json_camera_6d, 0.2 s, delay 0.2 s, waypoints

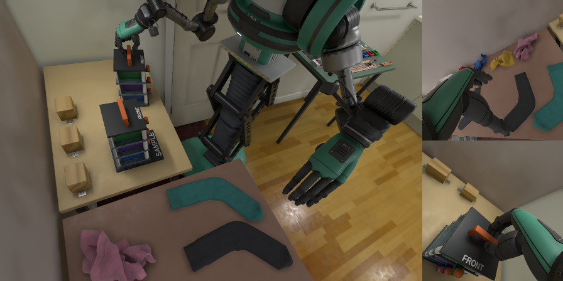R -330 -357 877, -25 44 86, -95 8 -31, 10, tips 15 34 124, 24 59 125, 7 59 125, -10 43 55, -22 42 51. L 214 87 516, -18 58 80, 70 -50 51, 96, tips 15 12 123, 21 -106 124, 4 -106 126, -13 -107 122, -28 -104 102. Base. Camera 1599, 18 -57 -80
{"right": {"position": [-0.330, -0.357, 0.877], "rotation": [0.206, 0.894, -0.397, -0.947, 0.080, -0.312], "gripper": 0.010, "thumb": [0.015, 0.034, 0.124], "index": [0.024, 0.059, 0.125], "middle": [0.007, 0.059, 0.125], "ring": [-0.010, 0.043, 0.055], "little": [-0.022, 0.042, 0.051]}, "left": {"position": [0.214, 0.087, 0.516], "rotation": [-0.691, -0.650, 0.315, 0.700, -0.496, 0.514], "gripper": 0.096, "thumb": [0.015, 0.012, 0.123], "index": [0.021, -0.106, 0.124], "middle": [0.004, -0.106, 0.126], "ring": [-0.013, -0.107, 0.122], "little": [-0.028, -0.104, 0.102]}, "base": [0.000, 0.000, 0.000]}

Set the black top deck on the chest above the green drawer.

{"right": {"position": [-0.330, -0.356, 0.877], "rotation": [0.204, 0.893, -0.400, -0.951, 0.085, -0.296], "gripper": 0.014, "thumb": [0.015, 0.032, 0.124], "index": [0.024, 0.062, 0.125], "middle": [0.006, 0.062, 0.126], "ring": [-0.010, 0.043, 0.056], "little": [-0.021, 0.042, 0.051]}, "left": {"position": [0.214, 0.086, 0.516], "rotation": [-0.690, -0.653, 0.313, 0.701, -0.496, 0.512], "gripper": 0.096, "thumb": [0.015, 0.012, 0.123], "index": [0.021, -0.106, 0.124], "middle": [0.004, -0.106, 0.126], "ring": [-0.013, -0.107, 0.122], "little": [-0.028, -0.104, 0.102]}, "base": [0.000, 0.000, 0.000]}
